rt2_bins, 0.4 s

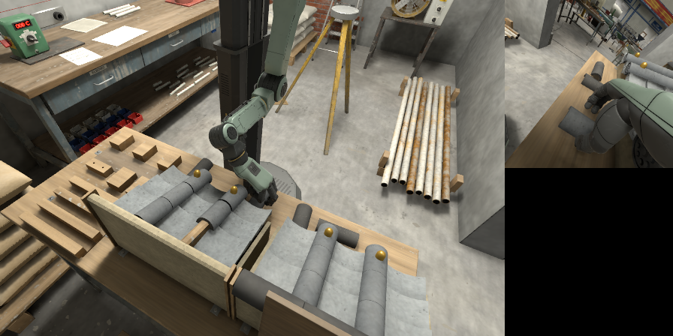R 254 -407 42, 0 0 -100, 99 11 0, 62, tips 20 16 149, 31 97 150, 9 97 150, -13 49 80. Base. Camera 557 -910 788, -38 58 -72, 81 58 3

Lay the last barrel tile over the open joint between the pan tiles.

0 128 128 112 128 128 128 149 128 131 128 128 122 128 128 122 128 128 128 128 128 128 128
